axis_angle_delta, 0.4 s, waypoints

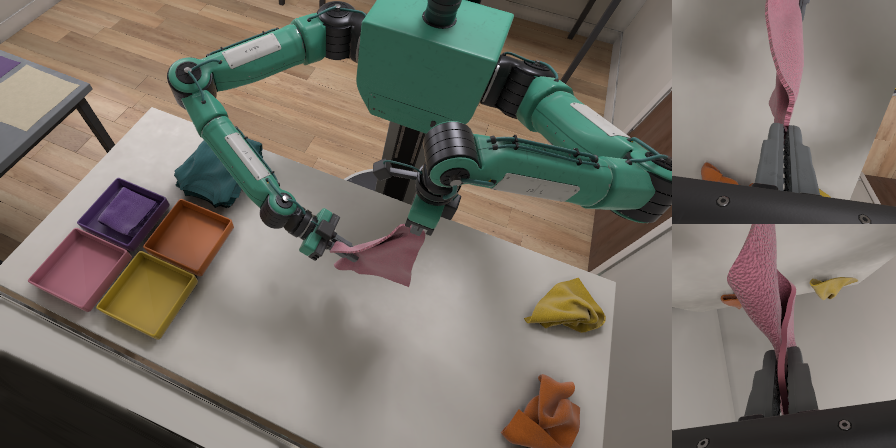R 564 20 188, -3 92 -38, -100 -3 0, 7. L 562 132 403, 0 -1 -100, -100 0 0, 3. Base. Camera 976 118 1049, -47 -17 -86, -41 91 4

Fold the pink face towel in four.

right position: 0.1 -0.1 0.0; gripper: 0.5
left position: 0.0 0.0 0.0; rotation: 0.30 -0.01 -0.95 0.1; gripper: 0.3
